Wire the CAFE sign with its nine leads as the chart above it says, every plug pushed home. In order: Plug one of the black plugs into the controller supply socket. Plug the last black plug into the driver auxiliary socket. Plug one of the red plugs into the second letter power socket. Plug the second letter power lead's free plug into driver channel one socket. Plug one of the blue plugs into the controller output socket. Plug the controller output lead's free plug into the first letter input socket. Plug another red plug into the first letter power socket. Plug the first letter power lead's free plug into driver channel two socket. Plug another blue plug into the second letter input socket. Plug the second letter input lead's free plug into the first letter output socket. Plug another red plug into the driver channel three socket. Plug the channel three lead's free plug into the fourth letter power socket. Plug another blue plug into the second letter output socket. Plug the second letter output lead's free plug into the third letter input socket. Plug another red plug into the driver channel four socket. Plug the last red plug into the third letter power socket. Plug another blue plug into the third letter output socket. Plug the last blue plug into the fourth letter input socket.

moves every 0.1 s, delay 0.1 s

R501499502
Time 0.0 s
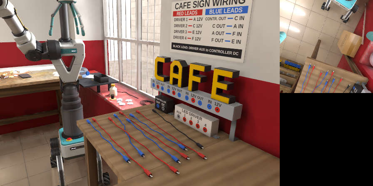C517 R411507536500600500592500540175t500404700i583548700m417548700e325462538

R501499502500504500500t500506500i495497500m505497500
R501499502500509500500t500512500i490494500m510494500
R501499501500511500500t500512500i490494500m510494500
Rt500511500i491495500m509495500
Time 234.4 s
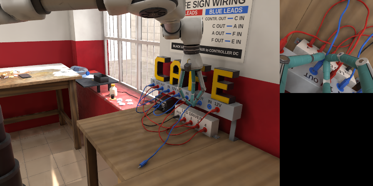C517 R552571454509599506439501579000t500490699i502502699m495504697e504478369

Rt500519493i476485487m519489491
hold
hold
R500498501501500498500t500528487i465479478m529483483
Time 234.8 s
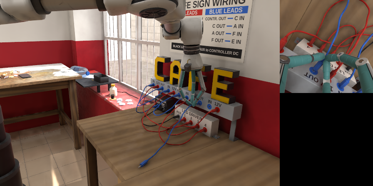C517 R552572454509599506439500579000t500490699i502502699m495503697e504478369

R502498501502500497500t500535483i458475471m537478477
R503498502503500496500i457475470m537478476
R505497503503500495500
R506497504503500495500
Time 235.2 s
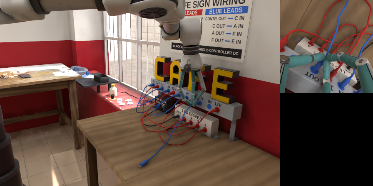C517 R552572454512599508439501579000t500491699i502502699m496503696e504478367

R507497505503500495500
R508497506503500495500t500535483m534479478
R508498506503500495500
R507497505503500495500
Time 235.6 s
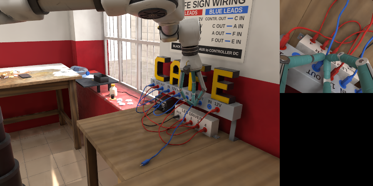C517 R553572455516598511439501579000t500491698i502502699m498503696e504479366

hold
hold
hold
R501496502t500534483i457475471m534479479
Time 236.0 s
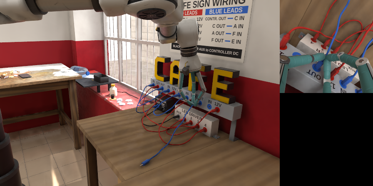C517 R554572455518598512439502579000t500491699i502502699m498503695e504479365

R497496499501500499500t500525489i469482481m524485487
R494495497500500500500t500507496i493496494m504496498
R491494496498500503500t500493501i511507500m489505504
R487491493495500508500t500491501i515508500m486507504
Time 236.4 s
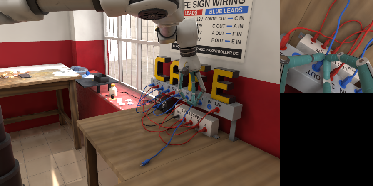C517 R553571454518598512439501579001t500489698i503503698m495503696e504479363

R484489491492500512500t500491502i516508502e501491515
R487491493493500511500t500496501i507503501m495503501e501492515
Rt500501500i501500500
Rt500501500i498499500
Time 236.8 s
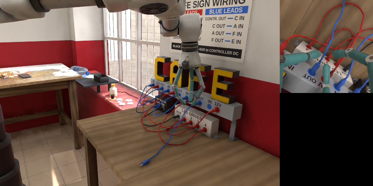C517 R548569451506600505439500579026t500481700i517510699m484510700e504476367

hold
hold
hold
R491495495500502500500
R484491488500507500500
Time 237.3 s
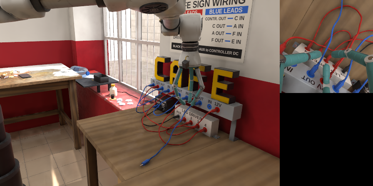C517 R548569451506600504439500579024t500482700i516509699m484510700e504476367

R476490479501518501500
R472493473501529501500
R472498472501538502500e495496468
R474501474501542503500
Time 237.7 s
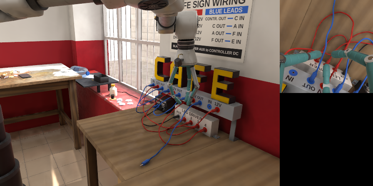C517 R541567444506600504457499590024t500482700i516509699m484510700e503475357

R477502476502543503500
R479504478502543503500
R480505478501544503500
R481506479501544503500e495503480
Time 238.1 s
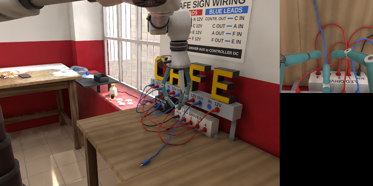C517 R534568436505600504504496600024t500482700i516509699m484509700e501475348

R482506480501544502500e495503481
R483506481501544502500e494501480
R484506481501544502500
R484508481501543502500
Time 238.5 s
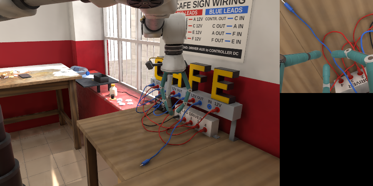C517 R528570430504600503552496585024t500482700i516509699m484509700e499475342

R484508481500543502500
R484509482500543502500
R485509482500544502500
R485511482501544502500e492506481
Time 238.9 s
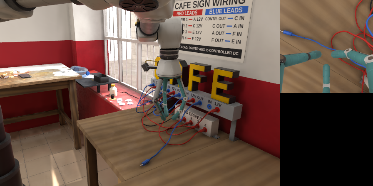C517 R523573423503600502586497550024t500482700i516509699m484510700e497478336

R485511481501544501500e492505481
R484512481500544501500
R484513480500544501500
R484516480500543501500
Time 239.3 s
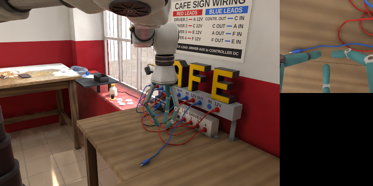C517 R519577418502600501600498509024t500482700i516509699m484510700e495479331

R484518479500543501500
R483521479500542501500
R484523480500539501500e492510486
R486525482499533501500
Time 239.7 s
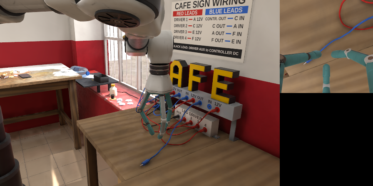C517 R514584410501600501590499455024t500482700i516509699m484509700e492484324

R489525486500522501500
R491524490500512500500
R494519494
R496513497
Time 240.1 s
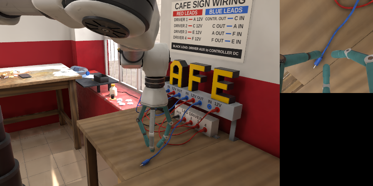C517 R510593405500600500576500435024t500482700i516509699m484510700e491486322

hold
hold
hold
hold
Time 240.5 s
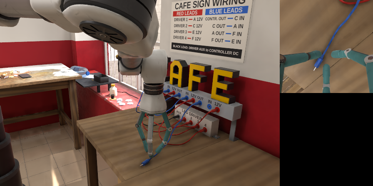C517 R510595405500600500575500434024t500482700i516509699m484510700e491487322

R495506497499501500500
R492512495499501501500
R492516495
R495515497
R497511499
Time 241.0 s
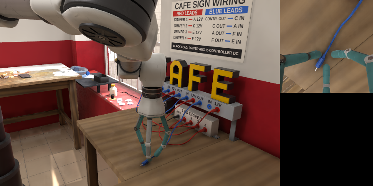C517 R508599403500600499575500434024t500482700i516509699m484510700e491489322

R499508500
hold
R499501500
Rm501499500
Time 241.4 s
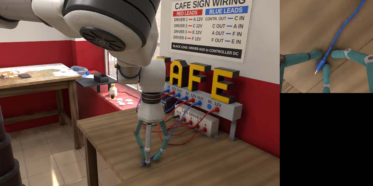C517 R508602403500600500575500434024t500482700i515509699m484510700e491489323

hold
hold
R499500500t500506500i496497500m505497500
R499499500
Rt500506500i496497500m505497500
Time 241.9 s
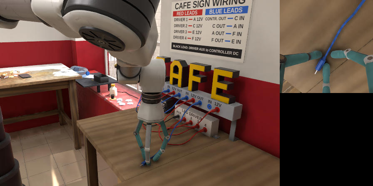C517 R508602403499600500575500434018t500485700i514508699m486508700e491489323

Rt500506500i496498500m505497500
Rt500501500i496498500m501500500
Ri496498500
Ri496497500m500500499
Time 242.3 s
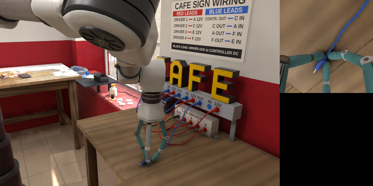C517 R508602403499600499575500434011t500488700i508505700m488507700e491489323

Ri496497500
Ri495497500
Ri495497500
Ri495497499
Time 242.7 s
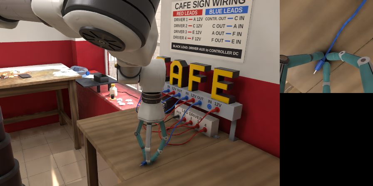C517 R508602403500600500575500434009t500487700i505503700m488507699e491489323

Ri494497499
Rt500504498i496498498m502498499
Rt500511496i488493494m511493496
Rt500518493i480488489m520488491
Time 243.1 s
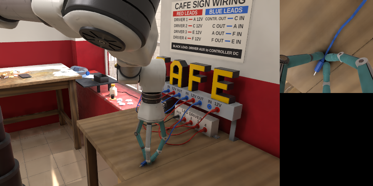C517 R508602403499600499575500434004t500488699i502502699m491506699e491489323

Rt500515495i483490492m515490494
Rt500513495
hold
hold
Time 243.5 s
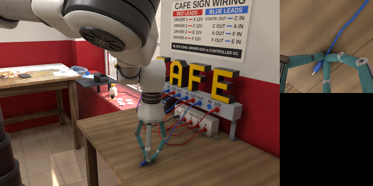C517 R508602403499600499575500434000t500490699i502502699m495504697e491489323

R499494500m510493495
R499487501
R505469506e499487497
R511450512
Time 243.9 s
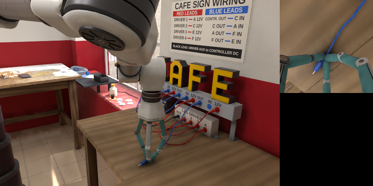C517 R509599403499600499575500434000t500490699i502502699m495504697e490488322

R517444517500491500500
R518450519500477500500
R518463518500465500500
R517472517500458499500
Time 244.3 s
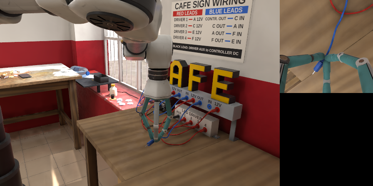C517 R515582409500600500586500449000t500490699i502502699m495504697e492482324

R516478515500456499500e507490512
R515482515500456499500e506491511
R515484514500456499500e506492513
R514486514500456499500e505492512
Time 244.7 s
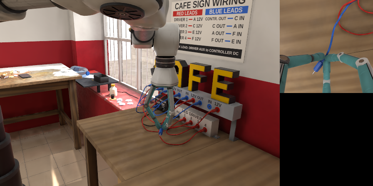C517 R520576414501600500600499497000t500490699i502502699m495504697e494479329

R514487514500456499500
R514487514500456499500
R514489513500456499500
R514489513500456499500
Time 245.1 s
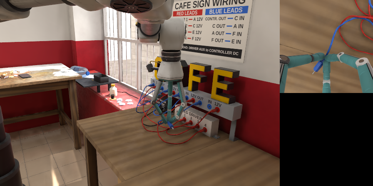C517 R526572418501600501589499545000t500490699i502502699m495504697e496477333

R514490513500456499500
R514491514499455498500e505494514
R515491514499455498500
R515492515499455498500
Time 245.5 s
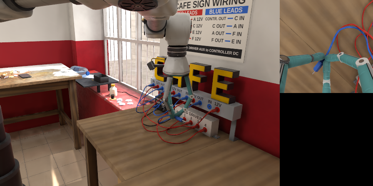C517 R531570423502600501556498583000t500490699i502502699m495504697e498476338

R515493514499456498500
R515494515499456498500
R517494516499456498500e505500516
R518494516499456498500e505497518
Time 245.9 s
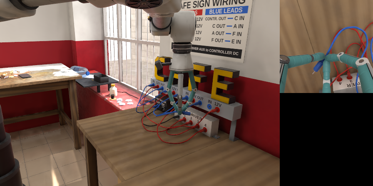C517 R537568428503600501509498600000t500490699i502502699m495504697e500475344

R520496517499456499500
R521497518499456498500
R522500519499459498500
R522502519499464498500
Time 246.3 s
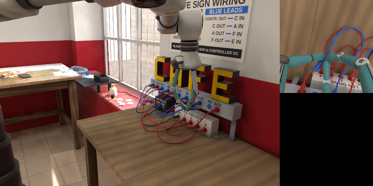C517 R544567433504600502460500592000t500490699i502502699m495504697e501475351

R522504518499474499500
R521506517500485499500
R516507513e504505521
R511505509
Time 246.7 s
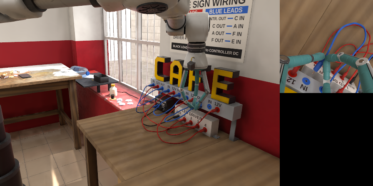C517 R551570439504600502440500580000t500490699i502502699m494504697e503477359

R505503504
hold
hold
hold
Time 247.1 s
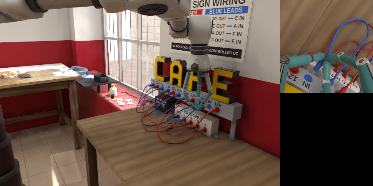C517 R553571440504600503440500580000t500490699i502502699m494504697e503477361

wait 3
R498498500
hold
hold
R503497502500499500500
R507497503
R509499505
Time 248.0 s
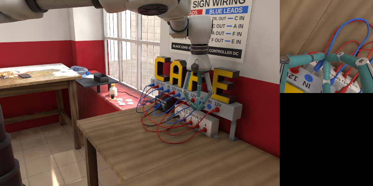C517 R554570440504600503440500580000t500490699i502502699m494504697e503477362

R507501506
R505503506
R504502505
R503501504501500499500
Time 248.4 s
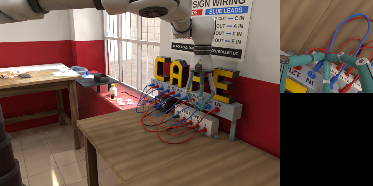C517 R557571442504600503439500580000t500490699i502502699m494504697e504478365

R502499504501500497500
R502498503502500496500
R502497502502500496500
R502497502502500497500t500514495i482489491m512493495
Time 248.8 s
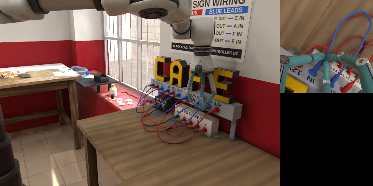C517 R558572443507600504439501580000t500490699i502502699m495504697e504479364

Rt500516494i480488490m514491494
Rt500518493i478486488m516490492
Rt500519493i477486488m517489492
hold
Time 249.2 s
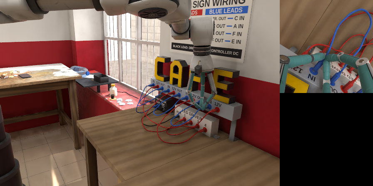C517 R558571443508600505439501579000t500490699i502502699m495504697e504479363

hold
R500498501501500498500t500528487i466479478m528483484
R501499501502500497500t500534483i459475472m536479478
R503499502503500496500t500535483i458475471m536479477
R505498503503500495500
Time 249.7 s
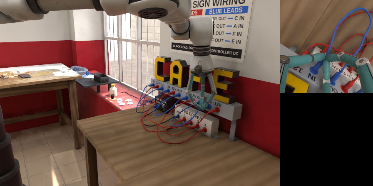C517 R558572444510599506439501579000t500491698i502502699m496503696e504479362

R506498504503500495500m535479478
R507497505503500495500
R509497506503500494500
R510497507504500494500
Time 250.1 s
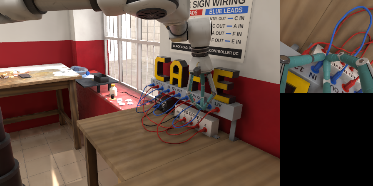C517 R560571444515599509439502579000t500491698i502502699m497503696e503479360

hold
hold
hold
hold
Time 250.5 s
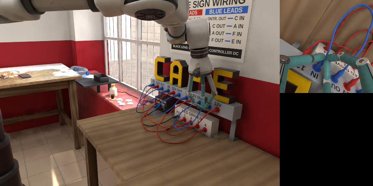C517 R560572444517598511439502580000t500491698i502502699m497503696e503480359

R502496502t500531485i462477475m531481482e500496498
R497496499t500516493i481488488m515490493
R494495498500500500500t500498499i504502498m495501501
R492494496498500503500t500491501i513507501m488506504
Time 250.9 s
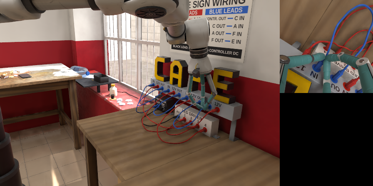C517 R560572444518598511439502579000t500490698i502502698m495504696e503478357

R488491494495500508500t500490502i516508502m488506504
R485490491492500512500m492504502
R487491494493500511500t500499500i504502500m498501500
Ri499499500
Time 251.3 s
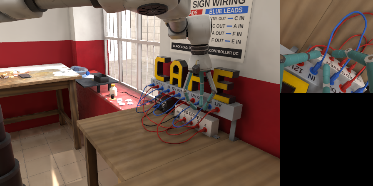C517 R556569441508600505439501579026t500481700i517510700m484509700e503477361

hold
R497498499
hold
hold
R492492497t500494500i505503500m495503500
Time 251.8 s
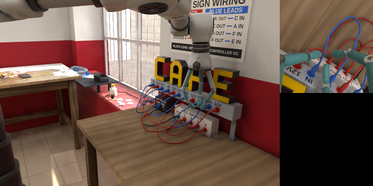C517 R555569441505600503439501579024t500482699i516509700m484509699e503477361

R484483494500501500500t500489500i510506500m490506500
R469473490500504500500t500485500i514508500m486508500
R456466488500507501500t500484500i515509500m485509500e493482471
R445465488499510502500t500483500i515509500m485509500
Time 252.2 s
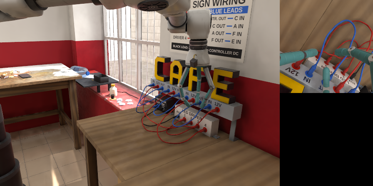C517 R549564439506600503441501581051t500468699i528516700m472516700e502473355

R440466490499512503500t500484500i514509500m486508500
R437470491499513503500
R436471492499514503500t500495500
R435473493499513503500
